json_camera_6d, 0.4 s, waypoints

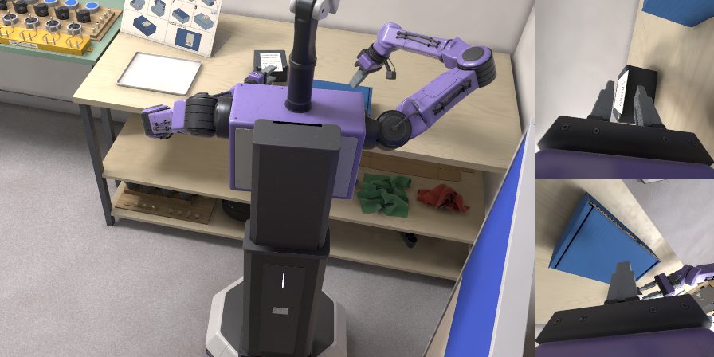R 288 -317 1977, -44 57 69, -68 29 -67, 0. L 12 -382 2163, 50 -53 68, -3 78 63, 34. Base. Camera 2081, 4 -70 -71
{"right": {"position": [0.288, -0.317, 1.977], "rotation": [0.587, 0.770, -0.252, -0.677, 0.295, -0.675], "gripper": 0.000}, "left": {"position": [0.012, -0.382, 2.163], "rotation": [0.864, 0.339, -0.373, -0.034, 0.777, 0.629], "gripper": 0.034}, "base": [0.000, 0.000, 0.000]}

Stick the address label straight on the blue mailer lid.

{"right": {"position": [0.288, -0.317, 1.976], "rotation": [0.587, 0.770, -0.252, -0.677, 0.295, -0.675], "gripper": 0.000}, "left": {"position": [0.011, -0.395, 2.179], "rotation": [0.863, 0.339, -0.375, -0.034, 0.778, 0.627], "gripper": 0.034}, "base": [0.000, 0.000, 0.000]}
